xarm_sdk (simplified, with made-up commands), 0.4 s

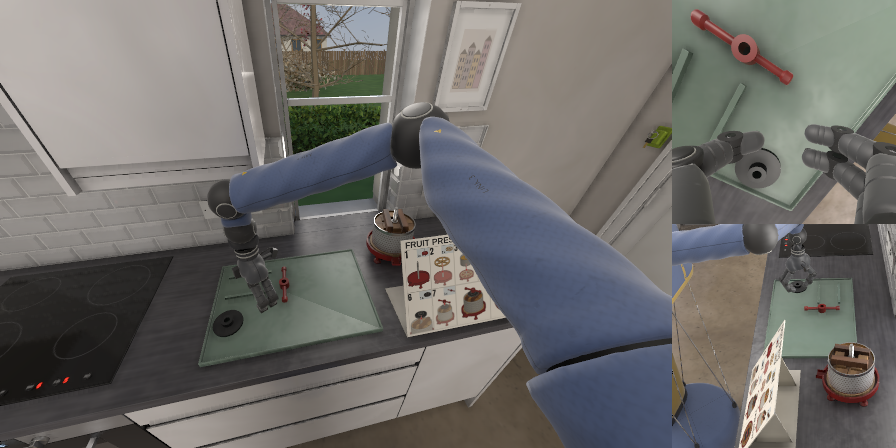R 632 227 996, -4 -2 -100, -77 -63 4, 44, tips 0 -34 164, 15 32 160, -15 32 160. Base. Camera 146 -3 1625, 81 -1 -58, -1 -100 0
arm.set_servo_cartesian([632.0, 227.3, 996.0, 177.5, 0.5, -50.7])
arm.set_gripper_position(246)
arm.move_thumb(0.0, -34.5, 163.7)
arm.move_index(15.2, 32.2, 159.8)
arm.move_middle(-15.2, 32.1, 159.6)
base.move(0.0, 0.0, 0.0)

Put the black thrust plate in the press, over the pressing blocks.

arm.set_servo_cartesian([602.6, 325.3, 970.9, 177.9, 0.3, -58.6])
arm.set_gripper_position(255)
arm.move_thumb(0.0, -35.1, 159.7)
arm.move_index(15.2, 33.2, 159.7)
arm.move_middle(-15.2, 32.5, 160.1)
